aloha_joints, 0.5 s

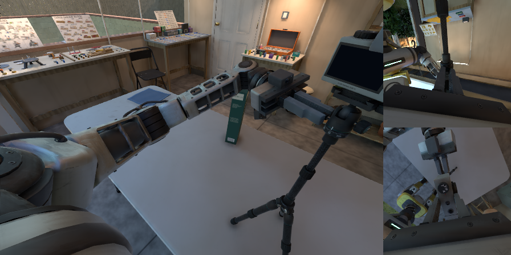R joints 136 3 -104 57 -45 106 -6, 429 -2 585, 0 0 -100, 88 -48 0, 34. L joints 63 26 -46 73 144 -88 -88, 444 27 461, -48 -88 0, 84 -46 29, 11. Torso joints 476. Base. Camera 108 54 622, 62 49 -61, 62 -79 0
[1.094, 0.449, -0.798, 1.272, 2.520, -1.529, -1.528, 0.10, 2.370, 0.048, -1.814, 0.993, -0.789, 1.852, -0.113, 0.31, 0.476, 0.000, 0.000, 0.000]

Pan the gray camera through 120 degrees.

[1.104, 0.455, -0.814, 1.271, 2.535, -1.525, -1.407, 0.25, 2.370, 0.048, -1.814, 0.994, -0.789, 1.851, -0.113, 0.25, 0.476, 0.000, 0.000, 0.000]
